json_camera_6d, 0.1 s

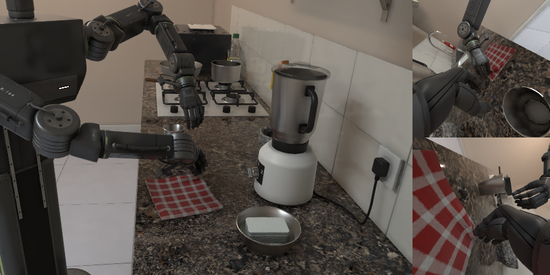R -29 106 1119, 41 70 58, -24 -53 81, 0, tips 12 43 104, 20 39 104, 2 40 106, -11 38 102, -24 40 92. L -57 -45 1208, 8 90 42, -23 -39 89, 30, tips 13 -18 104, 18 -60 105, 4 -61 105, -10 -61 102, -24 -63 92. Camera 569, 5 -92 -40
{"right": {"position": [-0.029, 0.106, 1.119], "rotation": [-0.879, 0.475, 0.047, -0.242, -0.528, 0.814], "gripper": 0.000, "thumb": [0.012, 0.043, 0.104], "index": [0.020, 0.039, 0.104], "middle": [0.002, 0.040, 0.106], "ring": [-0.011, 0.038, 0.102], "little": [-0.024, 0.040, 0.092]}, "left": {"position": [-0.057, -0.045, 1.208], "rotation": [-0.970, 0.170, -0.173, -0.227, -0.392, 0.892], "gripper": 0.030, "thumb": [0.013, -0.018, 0.104], "index": [0.018, -0.060, 0.105], "middle": [0.004, -0.061, 0.105], "ring": [-0.010, -0.061, 0.102], "little": [-0.024, -0.063, 0.092]}}

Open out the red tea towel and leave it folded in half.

{"right": {"position": [-0.029, 0.097, 1.112], "rotation": [-0.878, 0.476, 0.047, -0.243, -0.528, 0.814], "gripper": 0.000, "thumb": [0.015, 0.060, 0.096], "index": [0.016, 0.030, 0.100], "middle": [0.004, 0.034, 0.103], "ring": [-0.011, 0.038, 0.102], "little": [-0.024, 0.039, 0.092]}, "left": {"position": [-0.057, -0.045, 1.208], "rotation": [-0.970, 0.170, -0.173, -0.227, -0.392, 0.892], "gripper": 0.030, "thumb": [0.013, -0.018, 0.104], "index": [0.018, -0.060, 0.105], "middle": [0.004, -0.061, 0.105], "ring": [-0.010, -0.061, 0.102], "little": [-0.023, -0.063, 0.092]}}
